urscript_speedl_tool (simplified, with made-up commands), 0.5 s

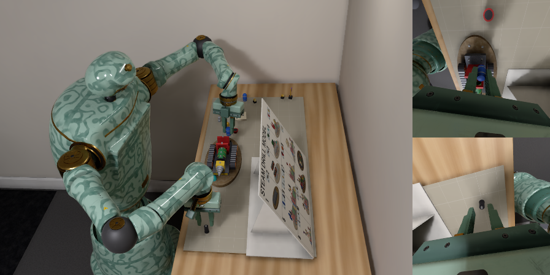R -110 1087 873, 0 100 -1, -99 0 13, 29. L -16 1047 1286, -7 98 -16, 93 0 -38, 18. Base. Camera 1152, -6 64 76, 100 10 0

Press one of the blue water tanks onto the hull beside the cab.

right: speedl(in_tool([0.000, 0.000, 0.000, 0.00, 0.00, 0.00]), a=5)
right: rq_move(185)
left: speedl(in_tool([0.000, 0.001, 0.016, 0.00, 0.00, 0.00]), a=5)
left: rq_move(255)
set_base([0.000, 0.000, 0.000])
